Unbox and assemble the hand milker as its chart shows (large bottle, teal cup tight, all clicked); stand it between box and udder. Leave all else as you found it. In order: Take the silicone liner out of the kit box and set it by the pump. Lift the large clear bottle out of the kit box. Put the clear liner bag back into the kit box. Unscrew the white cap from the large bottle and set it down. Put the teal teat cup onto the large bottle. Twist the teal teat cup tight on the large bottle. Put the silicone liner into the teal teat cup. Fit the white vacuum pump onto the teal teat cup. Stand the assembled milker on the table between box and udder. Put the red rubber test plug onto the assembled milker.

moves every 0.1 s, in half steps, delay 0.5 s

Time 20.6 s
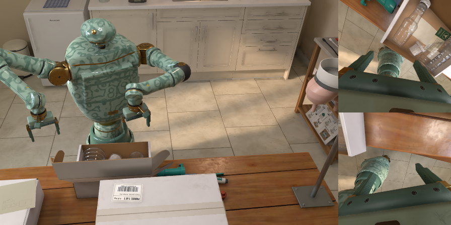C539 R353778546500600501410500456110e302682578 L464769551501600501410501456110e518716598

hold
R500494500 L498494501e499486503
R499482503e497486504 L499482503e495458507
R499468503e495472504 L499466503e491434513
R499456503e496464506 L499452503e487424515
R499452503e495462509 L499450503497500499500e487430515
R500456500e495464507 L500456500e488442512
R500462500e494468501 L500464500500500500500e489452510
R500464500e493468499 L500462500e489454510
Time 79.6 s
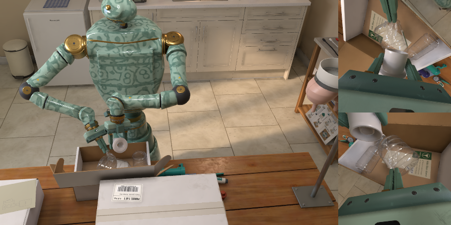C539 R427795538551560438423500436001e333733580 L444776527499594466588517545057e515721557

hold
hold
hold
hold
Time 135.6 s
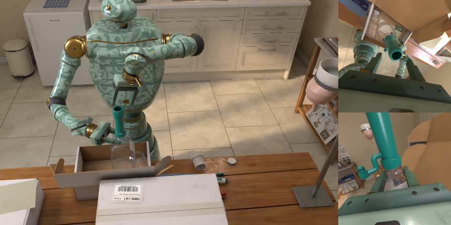C539 R453751516595500469469500405047e357760591 L454705517472596500416476451068e527660563

L498498501499482494500
L501500502499494498500
hold
hold
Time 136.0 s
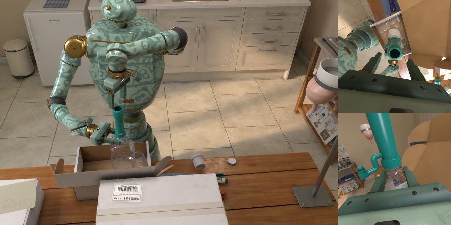C539 R453751516595500469469501405047e358760591 L450703517493600500454497412071e510654563

hold
L500500500
hold
L500500500
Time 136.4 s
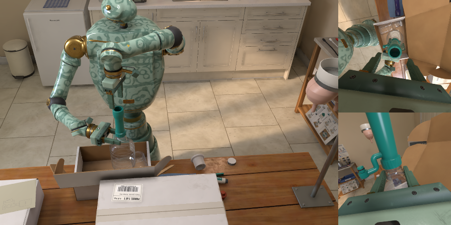C539 R453752516595500469469501405047e357760591 L449703517500600500470500405071e505653564

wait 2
L503526501
L506550499
L508558498
L504554500
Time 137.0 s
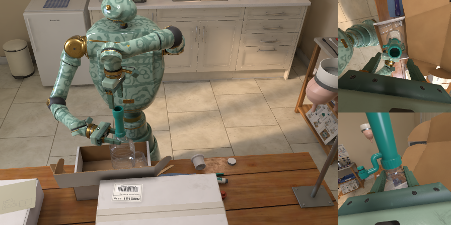C539 R453751516595500469469500405047e357760591 L449703517500600500470500405071e504653564

L502550504
L501542502
L501524502
L501508502
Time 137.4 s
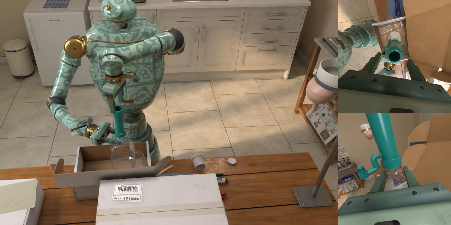C539 R453751516595500469469500405047e357760591 L450709517500600500470500405071e506655563

hold
hold
L500498500500500500460
L500498500500500500460
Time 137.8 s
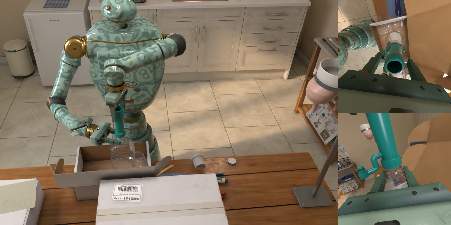C539 R453751516595500469469500405047e357760591 L450720517500600500470500405071e508660560

L499498503500500500481
hold
hold
L500500500
hold
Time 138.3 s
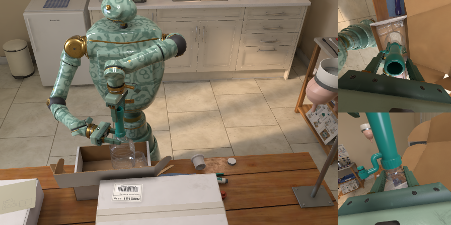C539 R453751516595500469469500405047e357760591 L450721517500600500470500405049e509660560

hold
hold
R501498502500498500500 L501498502500542500500
R501498502500494500500 L501500502500586500500
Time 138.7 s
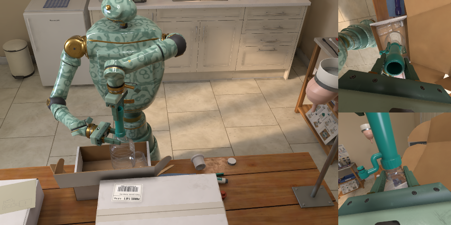C539 R453751516595499469469500405047e357760591 L450721517500600500470500405047e509660560

R500498500500492500500 L500500500500602500500
R500498500500494500500 L500500500500602500500
R501498502500494500500 L501500502500602500500
R501498502500494500500 L501500502500602500500
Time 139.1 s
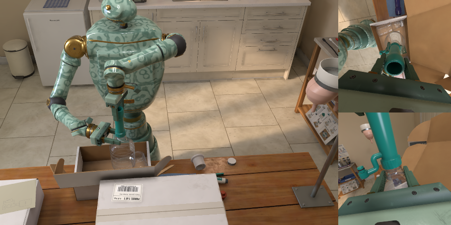C539 R453751516595500469469501405047e357760591 L450721517500600500470500405047e508660560

R501498502500492500500 L501500502500602500500
R501500502499492498500 L501500502500602500500
R501500502501494497500 L501502502500602500500
R501498502502494499500 L501500502500602500500
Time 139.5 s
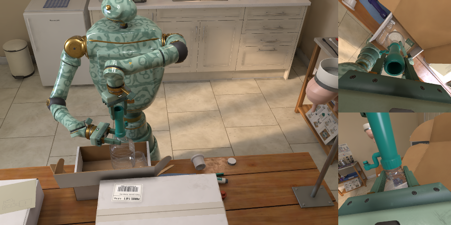C539 R453751516596500473473500404047e358760589 L450721517500600500421500439047e510667557

R499498503500492500500 L499500503500602500500
R498498501499492498500 L499500503500602500500e494542492
R501498502499494498500 L501500502502600499500
R500498500500494500500 L501500502502602499500
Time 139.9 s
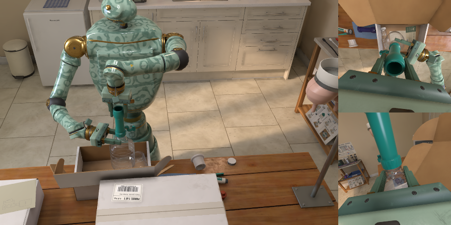C539 R453751516598500478478500402047e358759587 L450721517500600500401500512047e512674555

R501498502500494500500 L501502502502602499500
R501498502499494498500 L501500502500602500500
R501498502499492498500 L501500502502602499500e496510500
R499500503497492499500 L499502503500602500500e500498500
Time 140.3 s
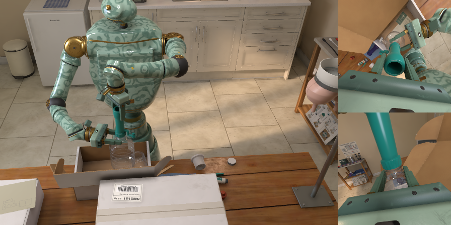C539 R453751517599500485485500401047e359758585 L450721517500600499445501583047e511682553

R501498502497494499500 L499500503502602499500e501498502
R501498502498494501500 L502500504501602497500e497496499
R501498502498492501500 L501500502499602498500e500502500
R498498501498492501500 L501500502502602499500e498502501
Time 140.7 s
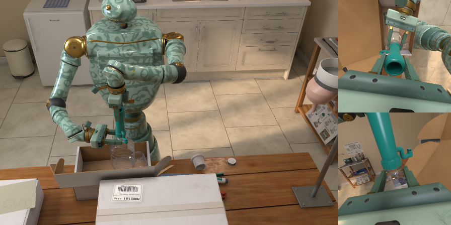C539 R453751517599500489489501401047e360757584 L450721517500600499519501598047e509689552

R501498502498494501500 L501500502501604497500e498496501
R501498502498494501500 L499500503501604497500e498496501
R499498503498492501500 L501500502501602497500e496500500
R498498501498492501500 L501500502500602500500e500500500
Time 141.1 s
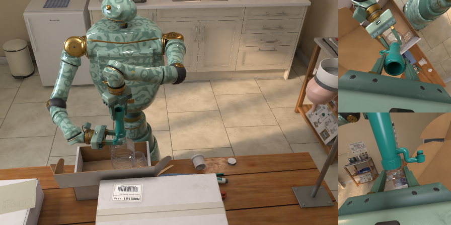C539 R453751517600499495495501400047e361757582 L450721517500600499582501557047e510689552

R500498500498494501500 L501500502500602500500e500496500
R501498502500494500500 L501500502499602498500e497496499
R501498502500494500500 L501500502499602498500e497500499
R501498502500492500500 L501500502499602498500
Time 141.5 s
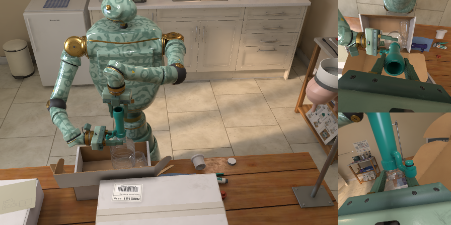C539 R453752517600499500500501400047e362756579 L450721517500600499599500483047e509690552

R501498502500492500500 L501500502499602498500
R499500503501492502500 L499502503500598500500
L499500503502564499500
hold
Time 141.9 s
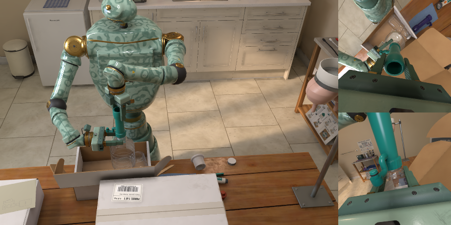C539 R453751517600499506506500400047e363754577 L450721517499600500559500419047e509690552

R499502507500490500500
L500496504503512501500
R501502506
hold
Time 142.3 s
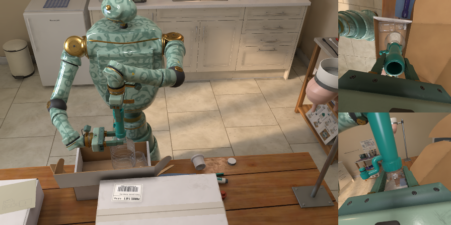C539 R453751517600499509509500400045e363753575 L450722517500600499491499400047e508694552

L500496504502508499527
hold
hold
hold
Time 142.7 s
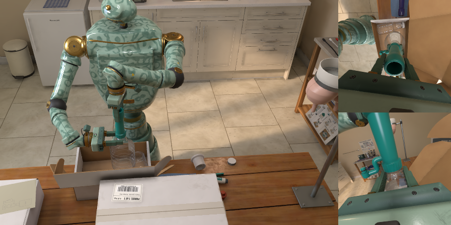C539 R453751517600499507507500400044e363754576 L450722517500600499482499402047e507695552

L501496502
L499484503
L501468502
L503444501
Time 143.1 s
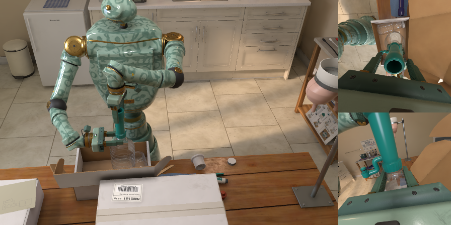C539 R453751517599499511511500401044e364753575 L450721517500600500480500402074e507695552

L511426504500498500500
L535440512500488500500
L564470518500478500500e571458510
L588494522500472500500e598478515
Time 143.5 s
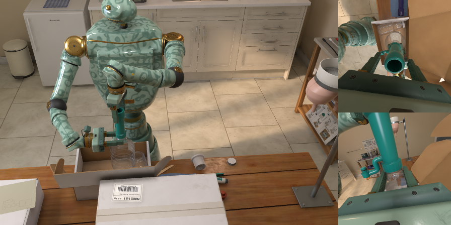C539 R453751517599500512512500401044e364753574 L450721517500600500478500402074e507693552

L601506525501468502500e611492523
L602512527501468502500
L602512527502466499500
L602514529502466499500
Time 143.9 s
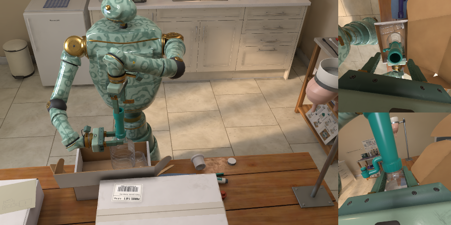C539 R453751517599499512512500401044e364753574 L453708518500600500482500402074e510682553

L606514527502466499500
L606514527502466499500
L603512526502466499500e583498562
L602512527502466499500e576494566
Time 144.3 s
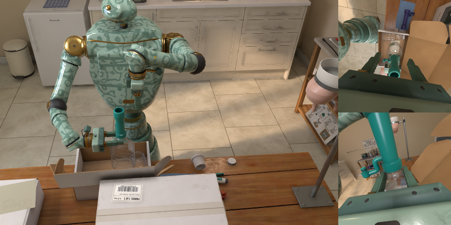C539 R453751517599500511511500401044e364753574 L474708523499600499504499400074e532679558

L602512529502468499500
L602512529500468500500
L602514527500466500500
L598518524502466499500
